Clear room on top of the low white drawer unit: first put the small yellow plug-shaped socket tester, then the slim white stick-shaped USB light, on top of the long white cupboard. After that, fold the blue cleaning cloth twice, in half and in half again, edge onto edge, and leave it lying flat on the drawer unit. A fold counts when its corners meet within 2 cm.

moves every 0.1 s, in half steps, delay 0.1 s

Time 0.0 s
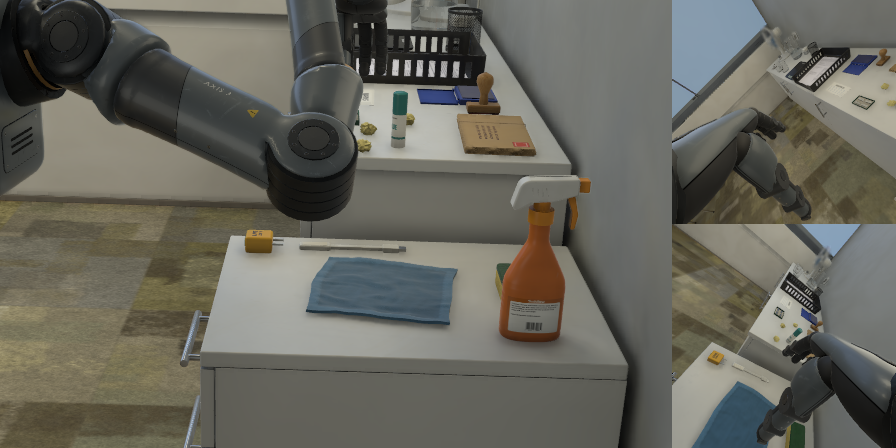C520 R507584627501600500515500599096t517487622i529606624m506607625r482607621e497588529 L423537695500600501484501401096t517513622i529394623m506393625r482393621e339519641

hold
R493508504t500506502i499494501m500494500r501494500
R483520514500498500500t500511502i499489501m500488500r501488500
R468536527t500512501i499489501m500488500r501488500
R455554540500496500500t500512500i499488500m500488500r501489500
R443564548t500510500i500495500m500490500r501490500
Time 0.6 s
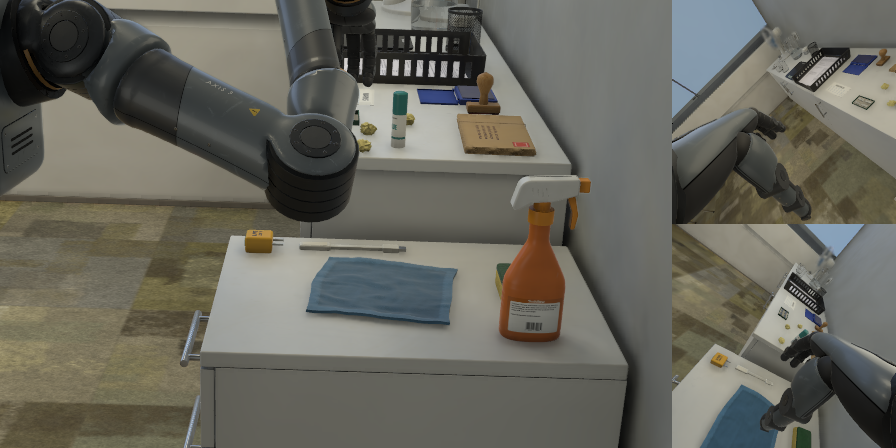C520 R501592632501600500514500599076t517501624i528592625m506594625r483593621e497588530 L423537695500600501484501401096t517513622i529394623m506393625r482393621e339519641

R441570551500496500500t500504500i500496500m500495500r500495500
R439570552501494501500t500502500m500499500r500496500
R439572552501494501500t500509500i500495500m500499500
R439574552t500502500i500498500m500498500e518476533
R441574551503496500500t500506500i500496500m500497500e518476538
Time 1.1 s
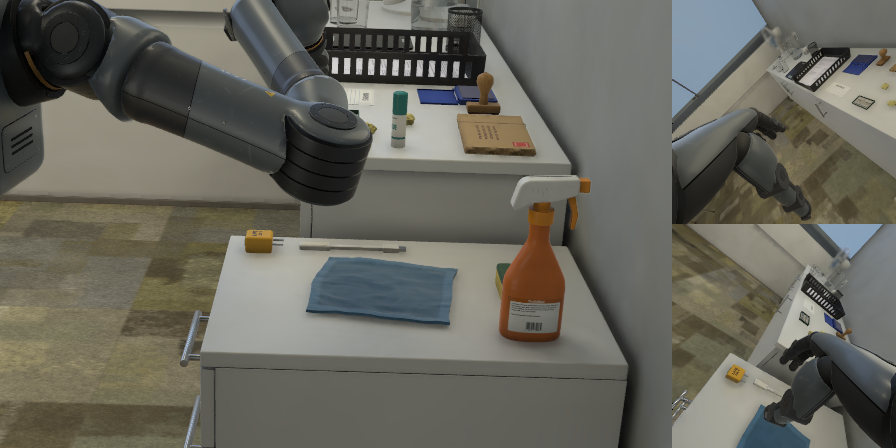C520 R486609645500600499510501600062t517509624i527587625m506588625r484586621e500585534 L423537695500600501484501401096t517513622i529394623m506393625r482393621e339519641

R448580547503494500500t500497500i500499500m500499500e513494544
R459586544501494501500
R470592538501494501500i500501500
R482592533
R492578523501496501500
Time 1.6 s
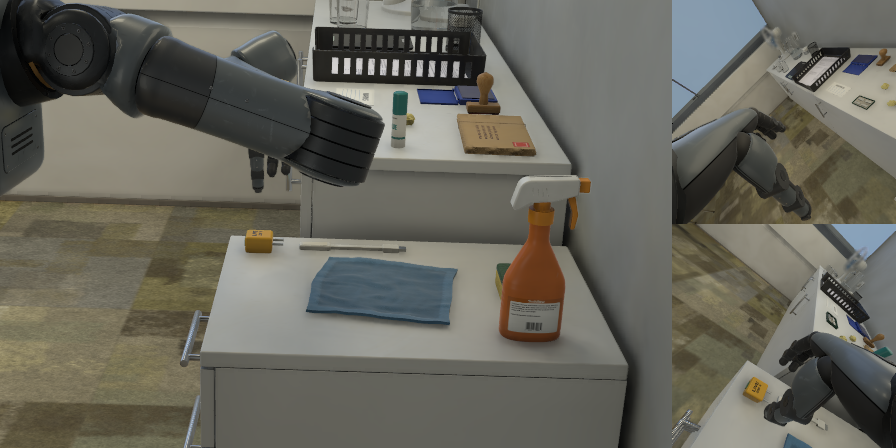C520 R475635658500600499505501600062t517508624i527586625m506586625r484586621e503587547 L423537695500600501484501401096t517513622i529394623m506393625r482393621e339519641

R497556514
R501532507
R500512503501500499500
R500502500
hold
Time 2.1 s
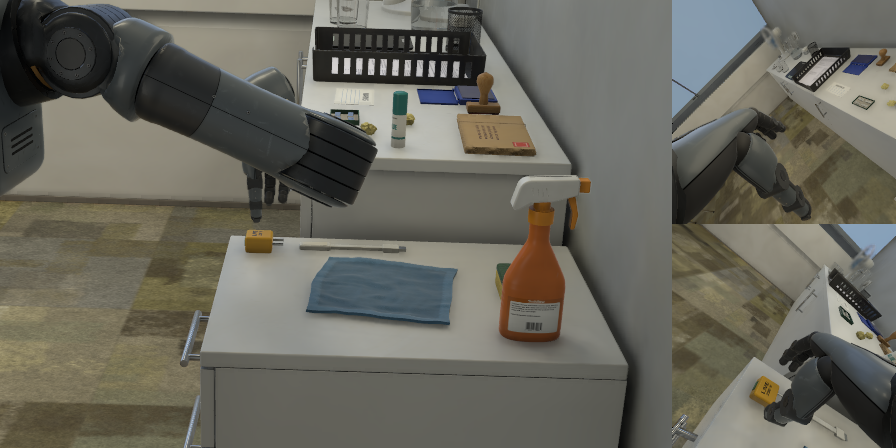C520 R475643660500600500503500600062t517507624i527586625m506586625r484586621e501592549 L423537695500600501484501401096t517513622i529394623m506393625r482393621e339519641

Rm500499500
R500510500500498500500t500504500i500496500m500496500r500496500
R499526501500496500500
R499540501500494500500
R499550501t500503500i500498500
R499550501500498500500t500511499i500494499m500496499
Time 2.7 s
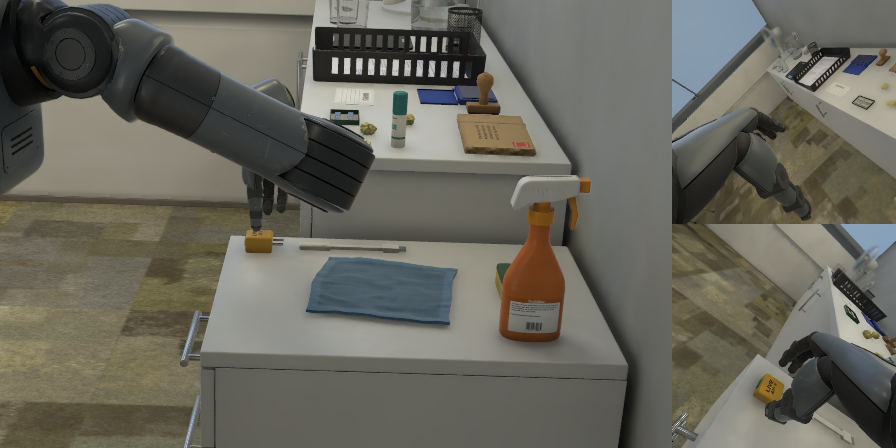C520 R475650660500600500500500600055t517511624i527582625m506583625r484582621e500595549 L423537695500600501484501401096t517513622i529394623m506393625r482393621e339519641

R499542501t500502500i500498500m500499500
R499526499t500498500i500502500
hold
R500502500i500502500m500501500
hold
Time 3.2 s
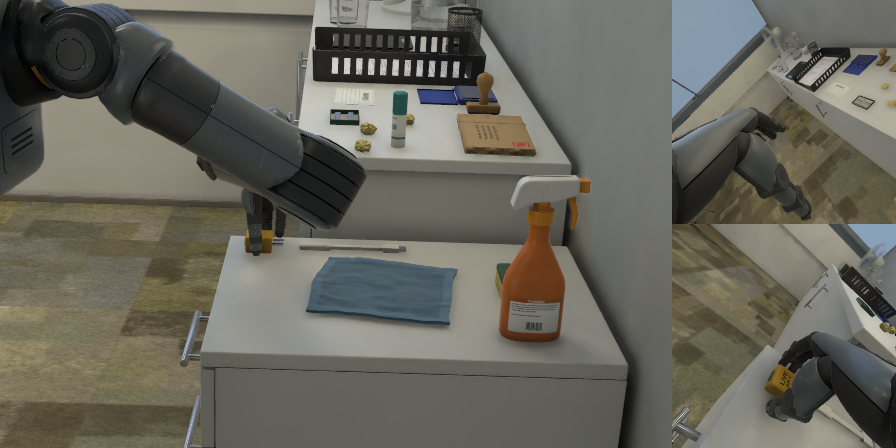C520 R474657660500600500500500600052t517513624i527581625m506581625r484582621e498598549 L423537695500600501484501401096t517513622i529394623m506393625r482393621e339519641

Rt500500499i500499500m500499500
Rt500505500i500495500m500495500r500495500
hold
Rt500505500i500495500m500495500r500495500
Rt500504500i500495500m500495500r500495500
Rt500504500i500495500m500495500r500495500
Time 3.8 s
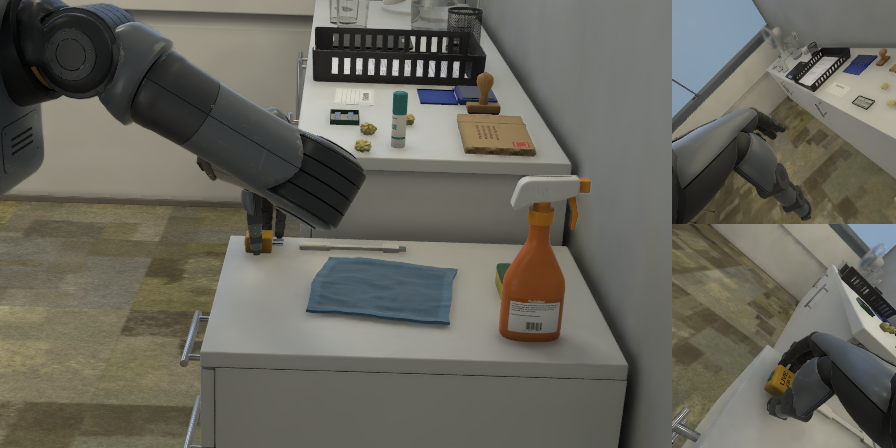C520 R474657660500600500500500600043t517517624i526576625m506576625r485577621e498598549 L423537695500600501484501401096t517513622i529394623m506393625r482393621e339519641

Ri500495500m500495500r500495500
Rt500504500i500495500m500495500r500495500
Rt500499500i500495500m500499500r500495500
Rt500505499i500498499r500495500
Rt501513498i500495499m500498499
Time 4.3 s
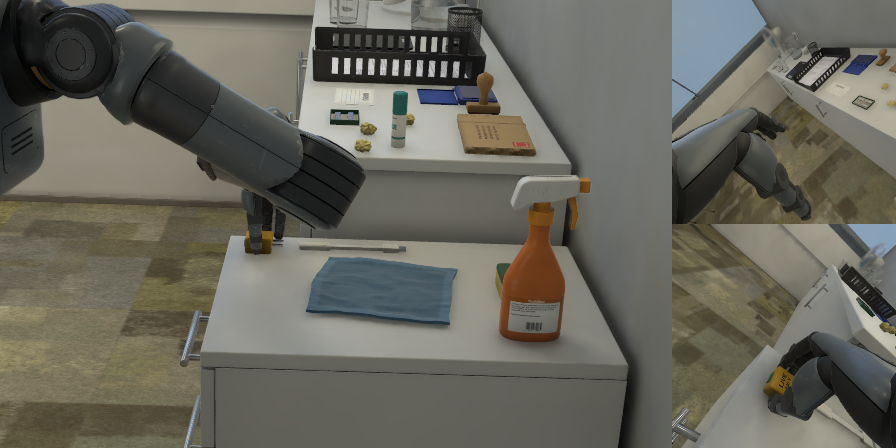C520 R474657660500600500500500600036t517518624i526570625m506571625r485569621e498598549 L423537695500600501484501401096t517513622i529394623m506393625r482393621e339519641

Rt501520495i499492498m500495498
Rt502518496
Rt502518496i499489497m500493498r500498500
Rm500492498
hold
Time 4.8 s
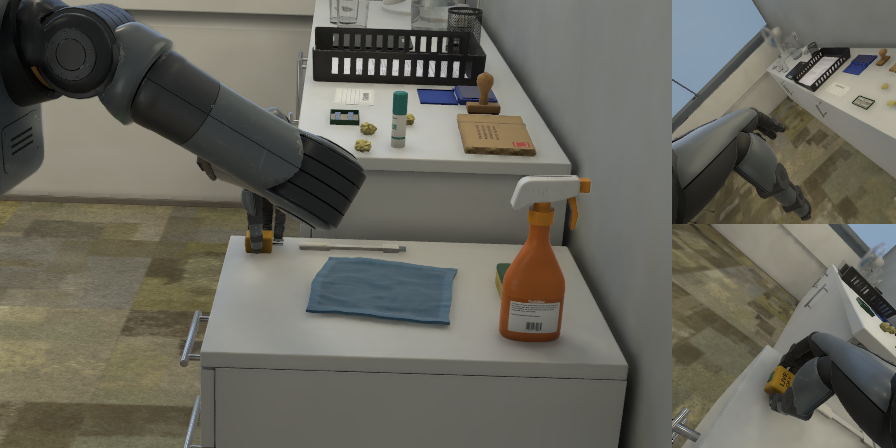C520 R474657660500600500500500600033t516522623i526571624m506572625r486566621e498598549 L423537695500600501484501401096t517513622i529394623m506393625r482393621e339519641

Ri499489498
hold
R501486499
R503466500
R514442500
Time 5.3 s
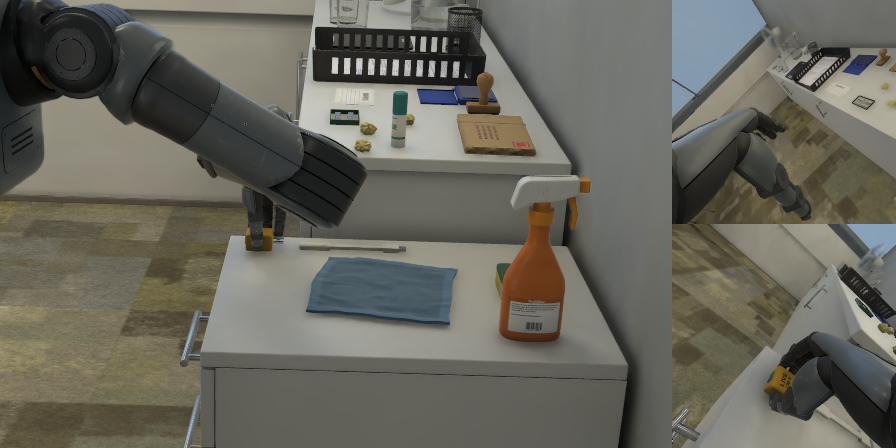C520 R475654660500600500500500600033t516522623i526571625m506572625r486565621e499597549 L423537695500600501484501401096t517513622i529394623m506393625r482393621e339519641

R533420499
R557418500
R579432506500502500500
R593444511
R600450513
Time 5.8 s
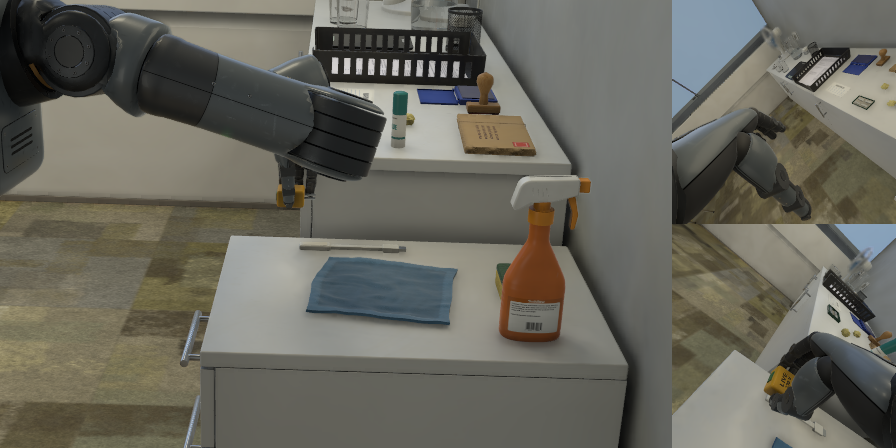C520 R489637661500600500500500600033t516522623i526571625m506572625r486565621e504584547 L423537695500600501484501401096t517513622i529394623m506393625r482393621e339519641

R602452514500502500500
R600454513
R602454514
R602454514
R600454513500502500500
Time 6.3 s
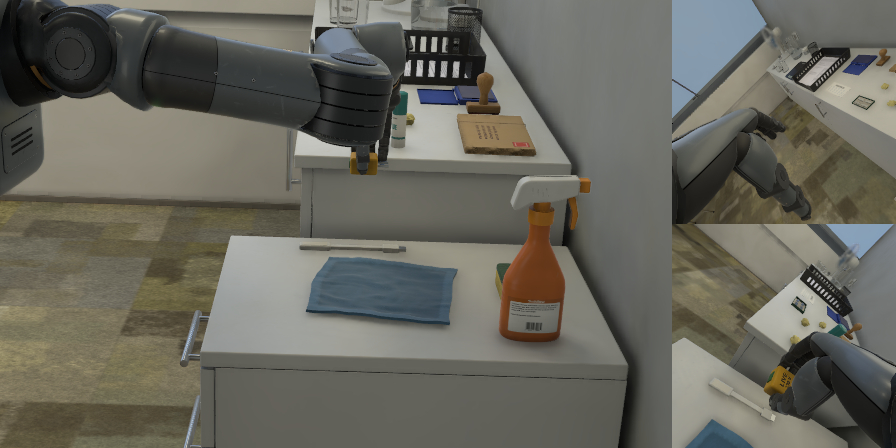C520 R519622665500600500501500600033t516522623i526571625m506572625r486565621e506574552 L423537695500600501484501401096t517513622i529394623m506393625r482393621e339519641

R600456513
R596460525500502497500
R588464542500502497500
R562478562
R531496582
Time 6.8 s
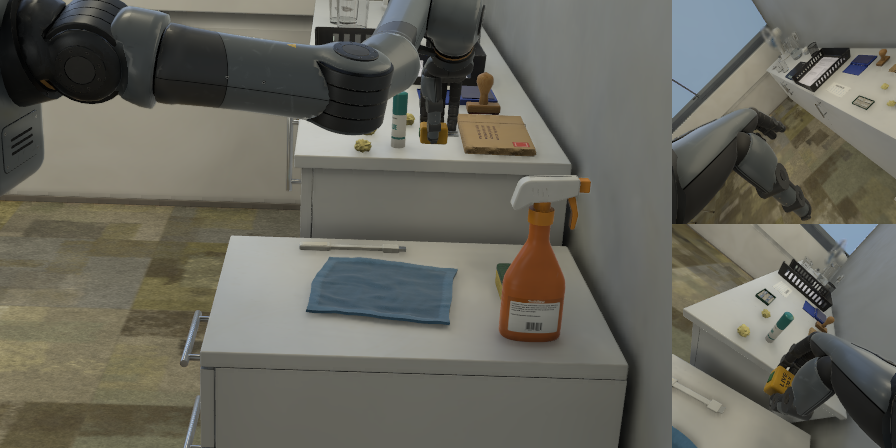C520 R544612674499600500503500600033t516522623i526571625m506572625r486565621e506576570 L423537695500600501484501401096t517513622i529394623m506393625r482393621e339519641

R509508590500502497500
R494516591
R489524574500502497500
R487534550t504518496
R490538527
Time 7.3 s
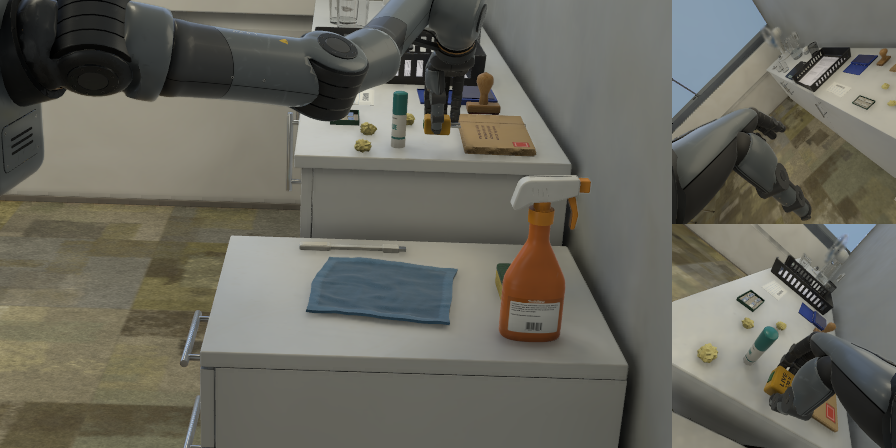C520 R544616693500600500504500600033t517522623i526571625m506572625r486565621e499578592 L422537695500600501484501401096t517513622i529394623m506393625r482393621e339519641

R492536511
R494526506
hold
R499502499
Rt501518496
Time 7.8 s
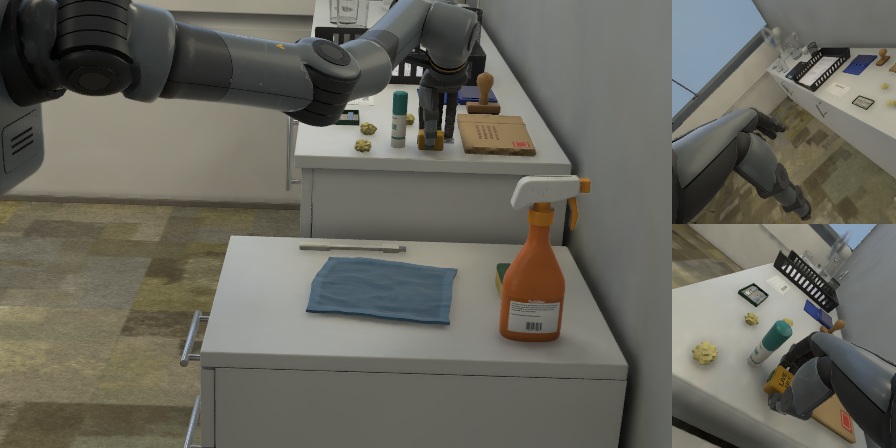C520 R543623696500600500504500600033t518522623i526571625m506571625r486565621e497581596 L423537695500600501484501401096t517513622i529394623m506393625r482393621e339519641

hold
R500502500
R500506500
R500510500
R500510500
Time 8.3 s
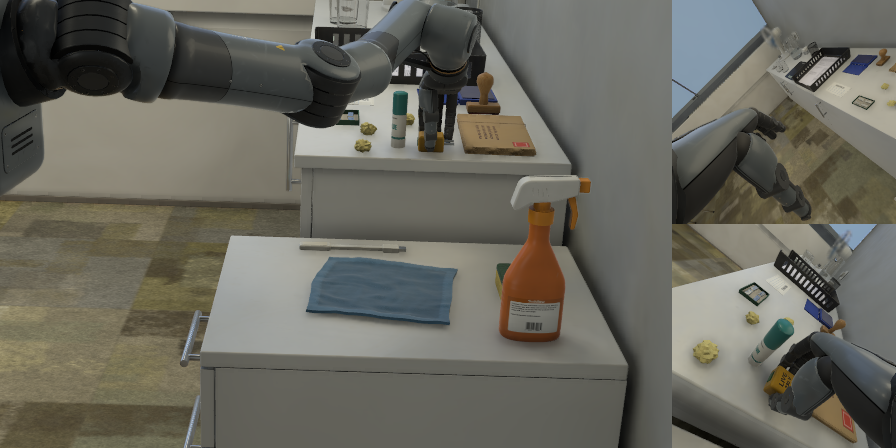C520 R543624695500600500504500600033t517522623i526571625m506571625r486565621e497581596 L423537695500600501484501401096t517513622i529394623m506393625r482393621e339519641

R500512500
R500500500
hold
hold
hold
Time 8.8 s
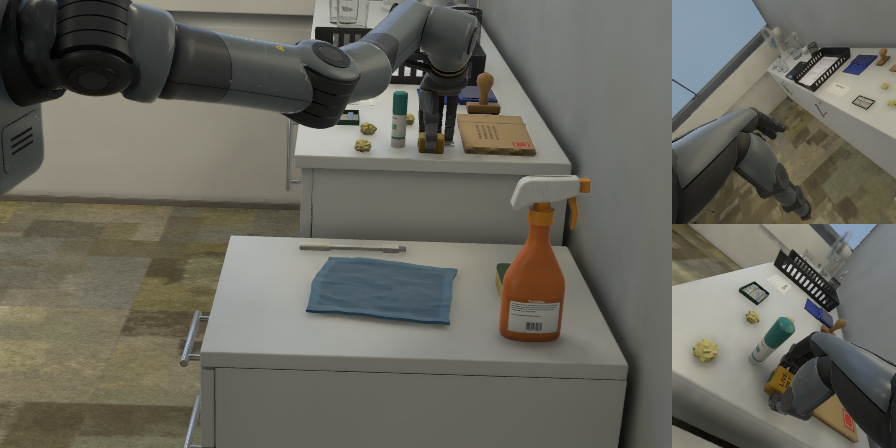C520 R543624696500600500504500600033t517522623i526571625m506571625r486565621e497581596 L423537695500600501484501401096t517513622i529394623m506393625r482393621e339519641

hold
hold
R500498500t501509498i500494499m500497499
Rt500501500i500500501m500499500
R499496501t500499500i500501500m500501500r500501500
Rt500499500i500502500m500502500r500502500
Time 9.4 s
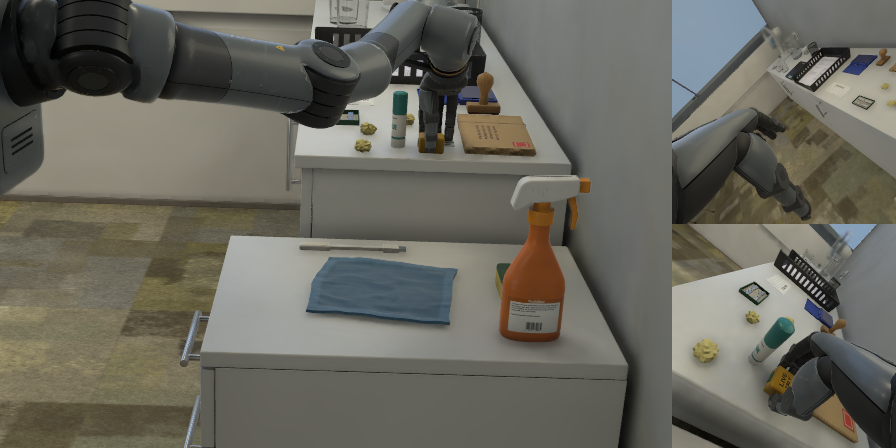C520 R543624696500600500504500600036t517520624i526572625m506572625r486565621e497581596 L423537695500600501484501401096t517513622i529394623m506393625r482393621e339519641

R499496499t500498500m500502500r500503500
R499492499t500498500i500503500m500503500r500504500
R501478499t500492500i501508500m500508500r499511500
R503460497t500492500i501509500m500509500r499515500
R506442483
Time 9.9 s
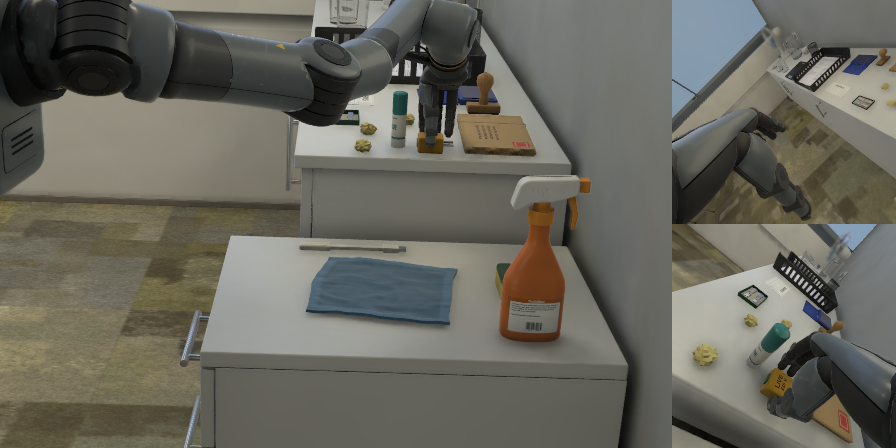C520 R543619695500600500504500600050t517514624i527580625m506580625r485577621e498579595 L423537695500600501484501401096t517513622i529394623m506393625r482393621e339519641

R510436462500502500500
R511464429501506501500
R506494401500508503500
R497512393499508501500
R484518397500510500500e522476373
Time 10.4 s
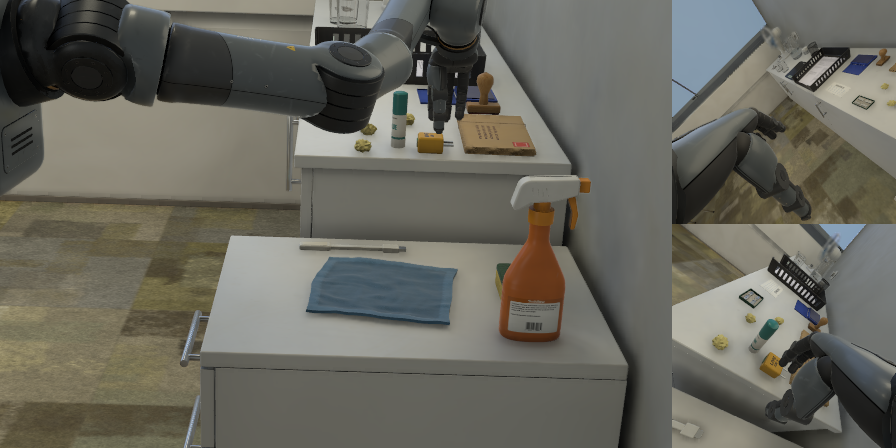C520 R544612678500600500509500600056t517511624i527583625m506583625r484583621e504578578 L423537695500600501484501401096t517513622i529394623m506393625r482393621e339519641

R456532419500510500500e510472385
R431546442499508501500
R415556463499508501500
R409560477500508503500
R411558482500508503500
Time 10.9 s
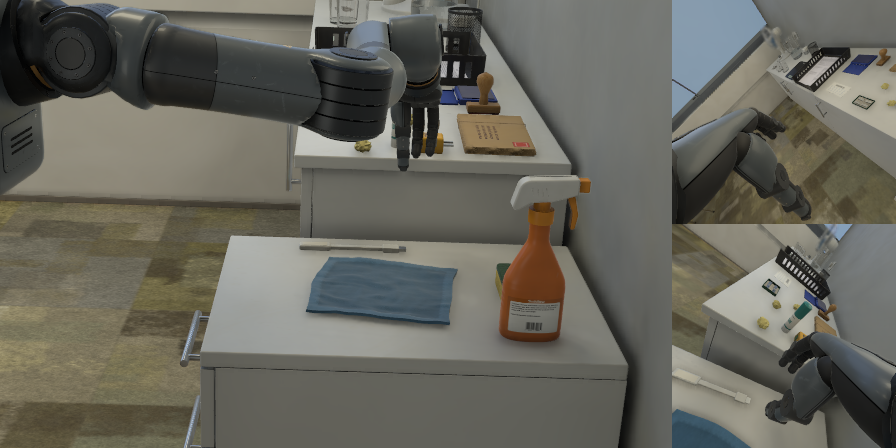C520 R528623662501600500517500599056t517511624i527583625m506583625r484583621e506573550 L422537695500600501484501401096t517513622i529394623m506393625r482393621e339519641

R417552485499508501500
R434540487499506501500
R456528493500504500500
R479514496
R493504499
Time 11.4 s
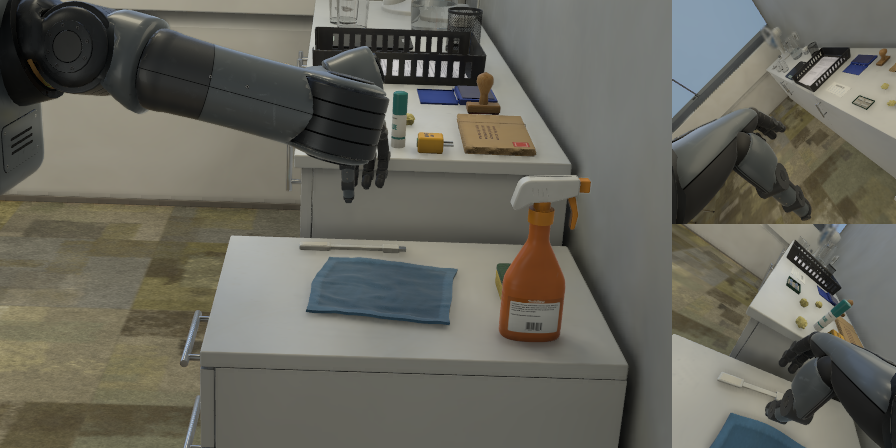C520 R510634659501600500523500597056t517511624i527583625m506583625r484583621e504579544 L423537695500600501484501401096t517513622i529394623m506393625r482393621e339519641

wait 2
R500500500
Rt500498500i500503500m500496499
Rt500491501i501510501m500480490r501489497
Rt500483500i502517500m500466472r502469482
Rt500480498i502518498m500468457r503459458
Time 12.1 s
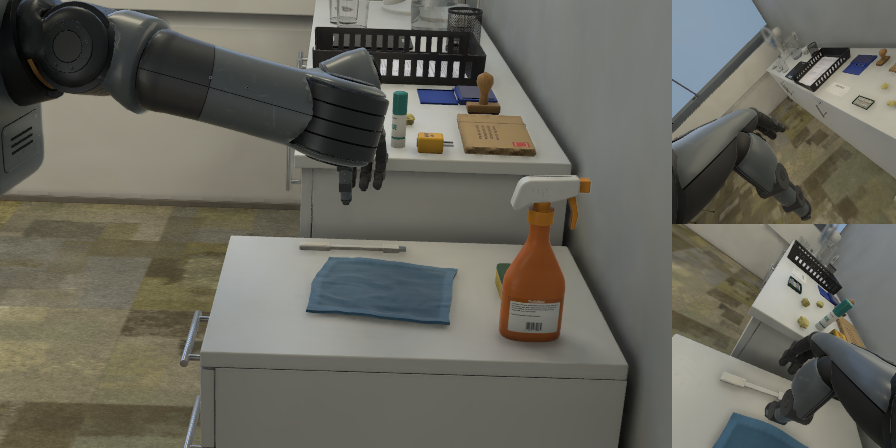C520 R510634658500600500523500597057t517508624i527587626m506576622r484580621e504579544 L423537695500600501484501401096t517513622i529394623m506393625r482393621e339519641

Rt500485498i501512498m500481466r502472453
Rm500494482r500489468
Rm500498493r500498488
Rm500500495r500500494
hold
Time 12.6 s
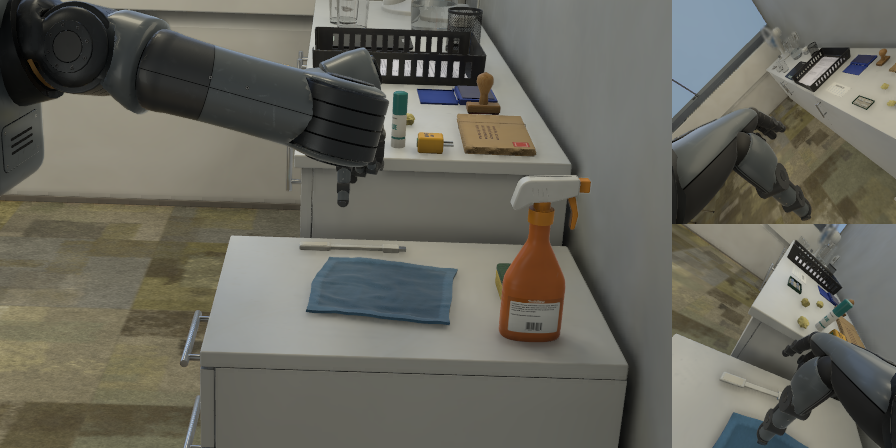C520 R510634658500600500523500597071t517487622i529605624m506543579r487540570e504579544 L423537695500600501484501401096t517513622i529394623m506393625r482393621e339519641

Rt500504502i500498501
R499508501t500510502i499490501
R499522504t500514502i498484501
R500542511t500512499i499489500
R497562517t500510494i499490493
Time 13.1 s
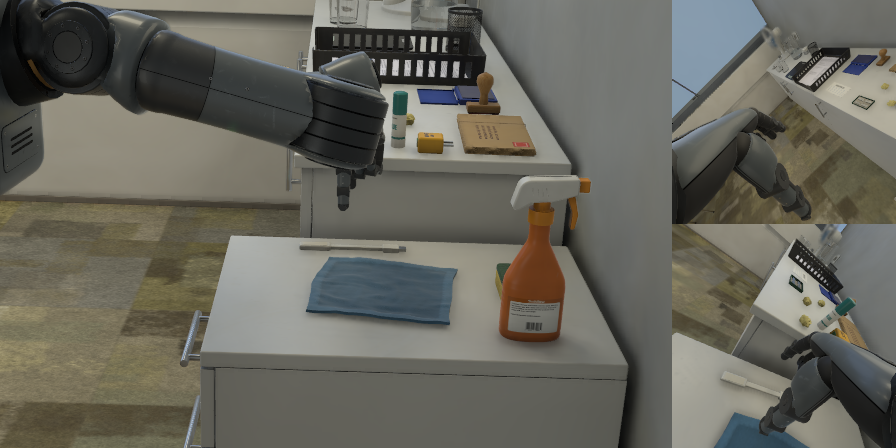C520 R510637659500600500523500597056t517497624i528595625m506544575r487540566e504580545 L423537695500600501484501401096t517513622i529394623m506393625r482393621e339519641

R497572520t500510488i499489486
R497576517t500511485i499489485
R497568511t500511489i499490490
R497554506t500511495i499489497
R499536501t500510498i499489499
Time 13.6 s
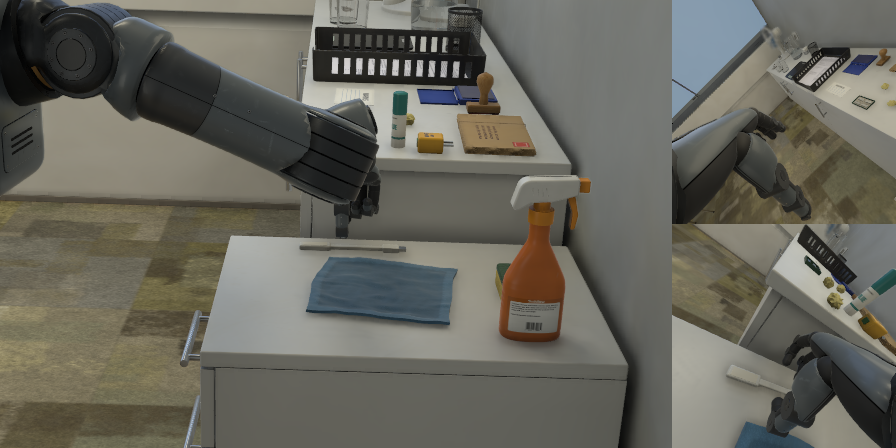C520 R510657664500600500523500597026t517517608i527575609m506544575r487540566e501594551 L423537695500600501484501401096t517513622i529394623m506393625r482393621e339519641

R499524499t500504499i499495500
R499516499t500501500i500497500
R500514500
R500510500t500502500
R500504500t500504500
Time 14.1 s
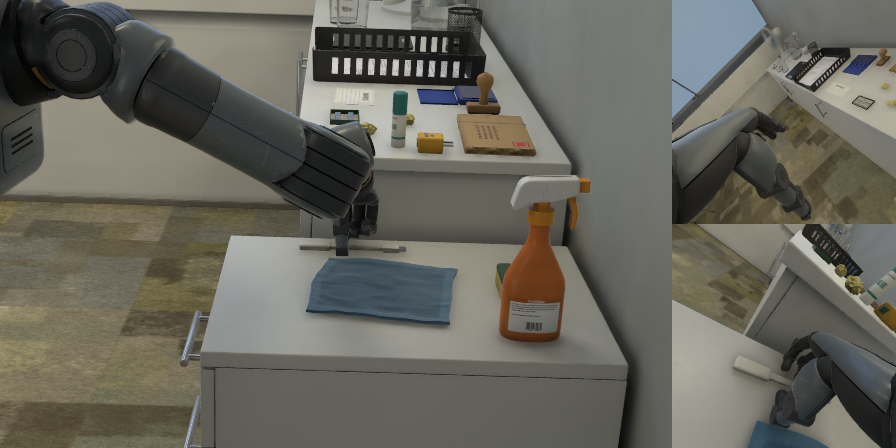C520 R510663664500600500523500597016t517523608i526567609m506544575r487540566e500596551 L423537695500600501484501401096t517513622i529394623m506393625r482393621e339519641

Rt501503499i500497499m500500499
Rt501506498i500493497m500500497r500500497
Rt501508497i499490496
Rm500500497r500500497
Rt500504499i500496499m500500497r500500497
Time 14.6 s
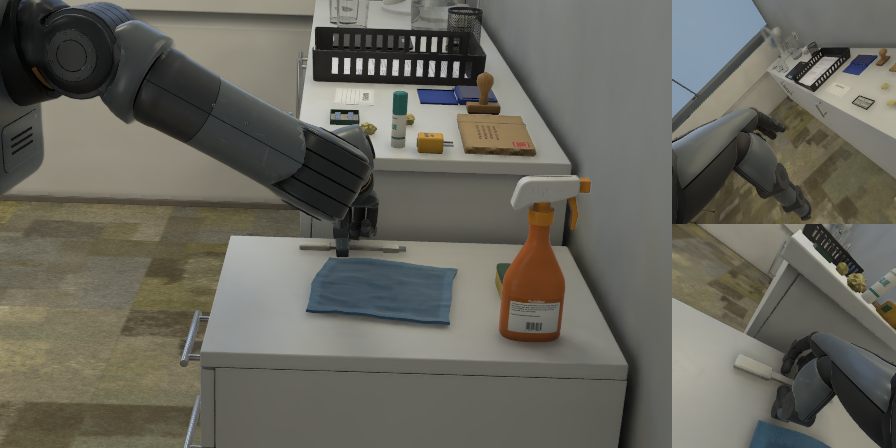C520 R510663664500600500523500597006t518529606i525560606m506544573r487540564e500597551 L423537695500600501484501401096t517513622i529394623m506393625r482393621e339519641

Rt499495503i500503504m500500503r500500502
Rt499495502i500504503r500500504
Rt500499501i500500501m500500502r500500503
Rt501505499i500496499m500500497r500501498
Ri500495498r500500497
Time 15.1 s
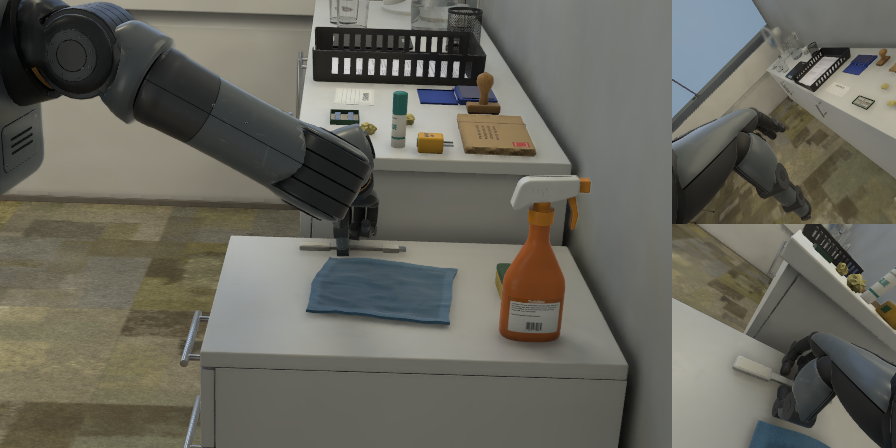C520 R510663664500600500523500597006t517529607i525559608m506544575r487540566e500596551 L423537695500600501484501401096t517513622i529394623m506393625r482393621e339519641

Rt500505499i499495499m500500497r500500497
Rt500504499m500500497r500500497
Rt500504499i500496499m500500497
Rt501505498i500495498m500500497r500500497
Rm500500497
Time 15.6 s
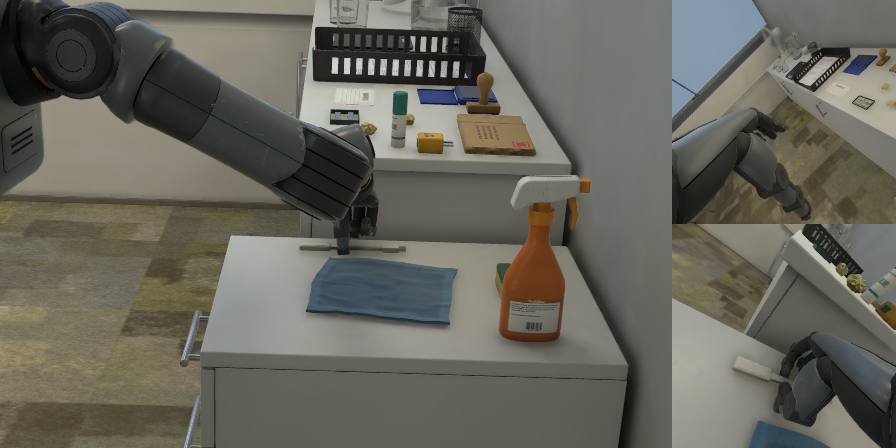C520 R510663664500600500523500597000t518534606i525555608m506544569r487541561e500596551 L423537695500600501484501401096t517513622i529394623m506393625r482393621e339519641

Rm500500497r500501497
R500492500m500500497
R500480500r500501498
R499462499500502500500
R494444494500508500500t501505499i500494497m500501499r500501499
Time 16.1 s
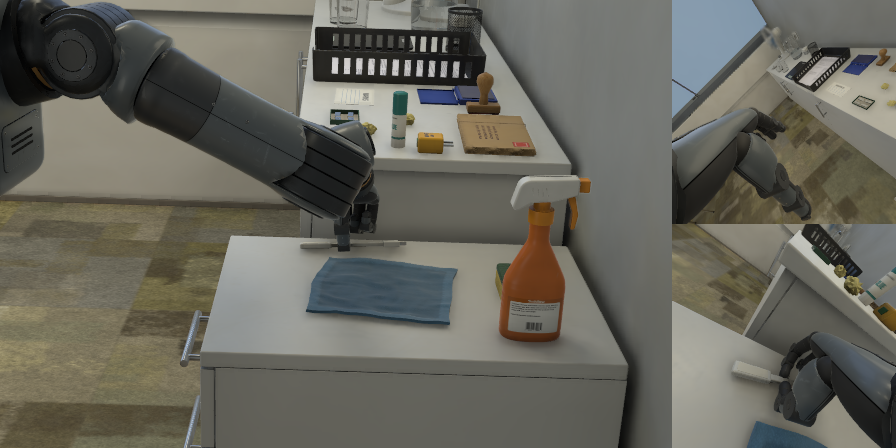C520 R510660664500600500523500597000t518534606i525555608m506544565r487542557e501594551 L423537695500600501484501401096t517513622i529394623m506393625r482393621e339519641

R487428487500518500500
R482420479500528500500
R479416476500534500500
R479416476499536501500
R479420484497538500500
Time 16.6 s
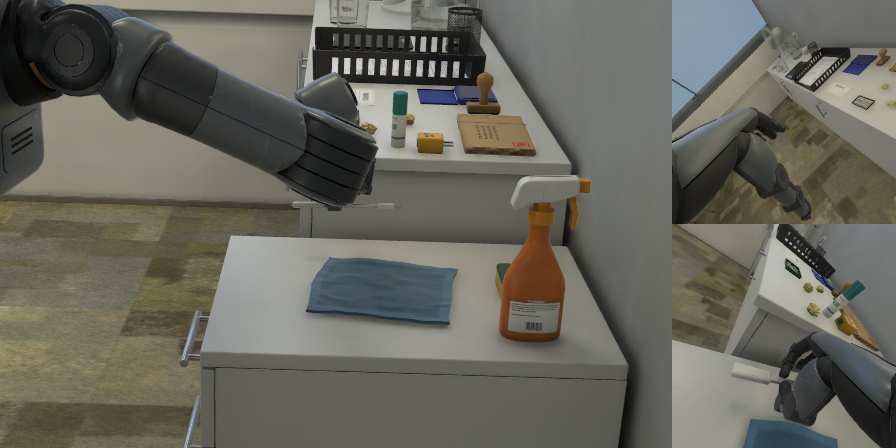C520 R505639659500600501544499590000t517535606i525555608m506545564r486543557e502589545 L423537695500600501484501401096t517513622i529394623m506393625r482393621e339519641

R479428496499538499500
R480440511500536500500
R480452525499536501500
R483464542497536500500
R485474558497536500500
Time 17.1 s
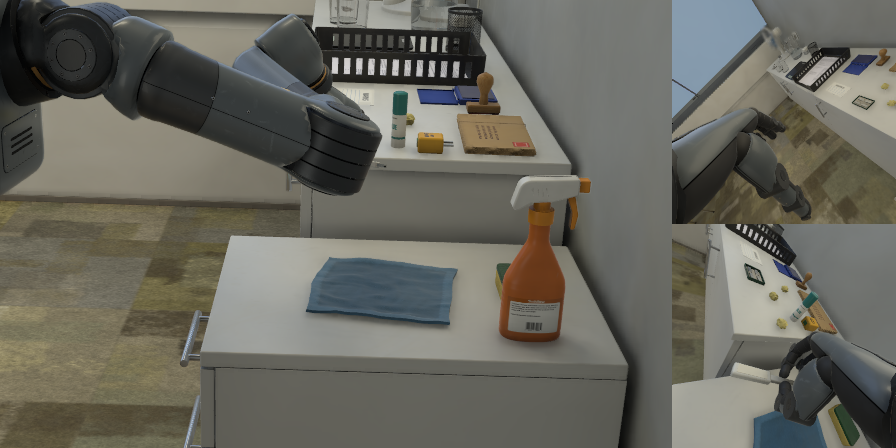C520 R500622661500600501573500569000t517535606i525555608m506545564r486543557e503589558 L423537694500600501484501401096t517513622i529394623m506393625r482393621e339519641

R485484572500536500500
R485492583500534500500
R485496589500534500500
R485498592501536499500
R486498593501536499500e448496615
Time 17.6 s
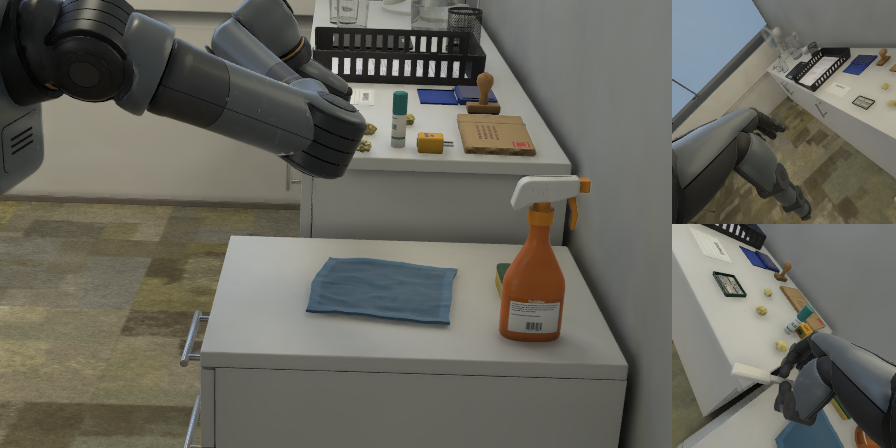C520 R497620679499600500590501543000t517535606i525555608m506545564r486543557e498593583 L423537695500600501484501401096t517513622i529394623m506393625r482393621e339519641

R486498593500536497500
R486498591501534499500
R487500589501534499500
R502512566501536499500
R517530540501534499500
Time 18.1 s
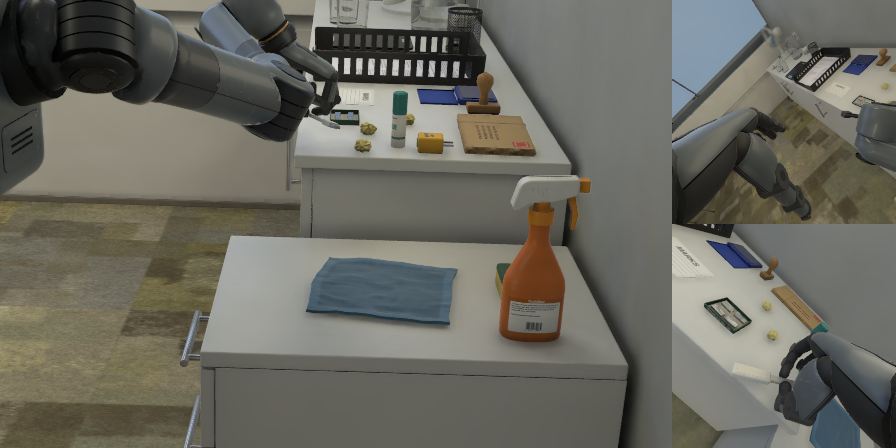C520 R493619707500600499600500507000t517535606i525555608m506545564r486543557e476588617 L423537695500600501484501401096t517513622i529394623m506393625r482393621e339519641

R527538516503526500500
R524538501503520500500
R516532496501514499500
R506524497500510500500
R501512499
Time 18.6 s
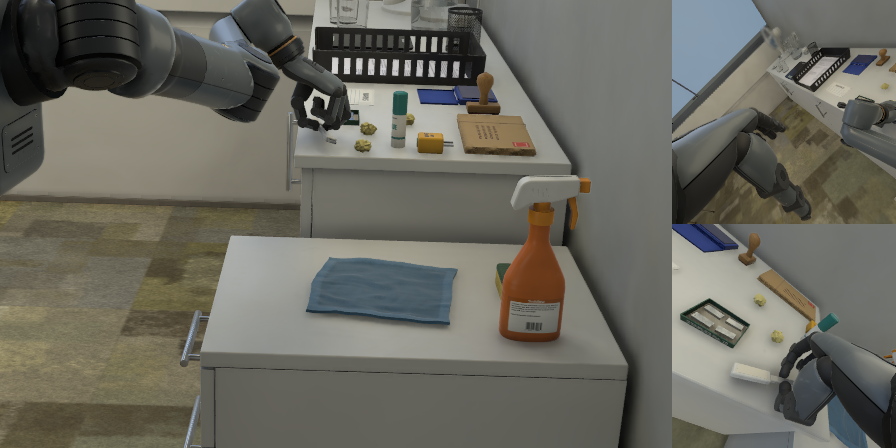C520 R499628709501600500599499486000t517535606i525555608m506545564r486543557e469588622 L423537695500600501484501401096t517513622i529394623m506393625r482393621e339519641

R501504499
R501502499
hold
R500502500500502500500t501503500
Rt501501500i500498499
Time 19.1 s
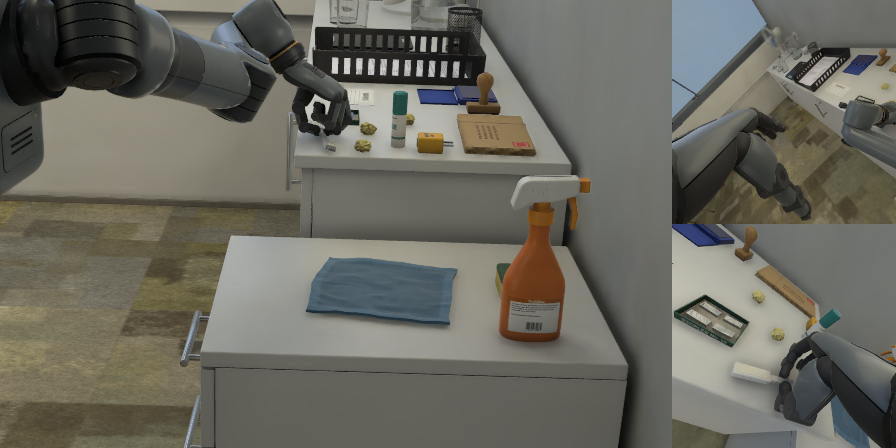C520 R498629709500600500599500484000t517535606i525554608m506545564r486543557e469588622 L422537695500600501484501401096t517513622i529394623m506393625r482393621e339519641

R500500500t500500499i500501500
R501498499t500499499
Rt500499500i500502500
R500496500t500498500i500502500
R499494501t500495500i500505500m500500501
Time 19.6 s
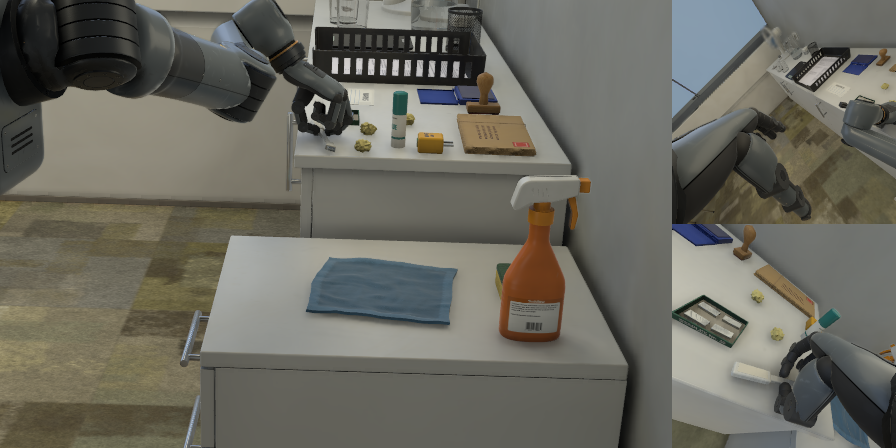C520 R499629709500600500599500484001t517533606i525556609m506545564r486543557e469588622 L423537695500600501484501401096t517513622i529394623m506393625r482393621e339519641

R500480500t500492501i501510500m500499505r500499505
R501464496500498500500t500494501m500500506r500497506
R501446482500488500500m500500506r500498507
R504436459500476500500m500500506r500499505e569504450
R515452434501468501500r500500504
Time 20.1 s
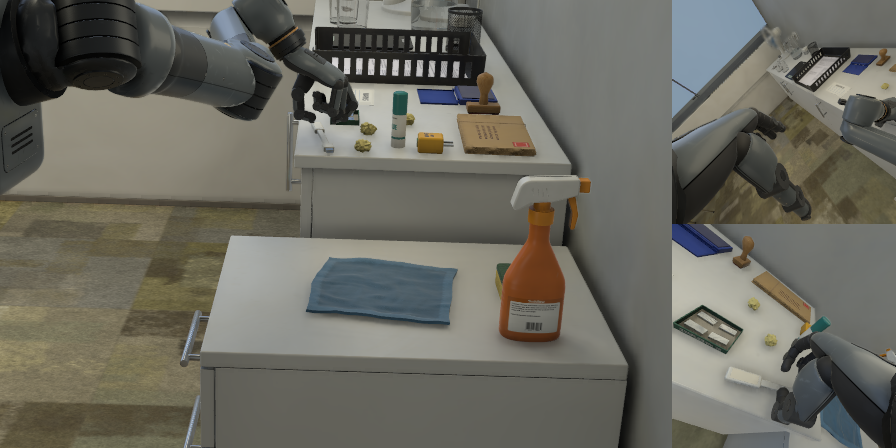C520 R499622708500600500599500487013t517526607i526566609m506544570r487540562e472587620 L422537695500600501484501401096t517513622i529394623m506393625r482393621e339519641

R525478412500464503500m500500503
R531494401499462501500
R530500397499462501500m500500501
R530502397499464501500e565496370
R531500395499464501500
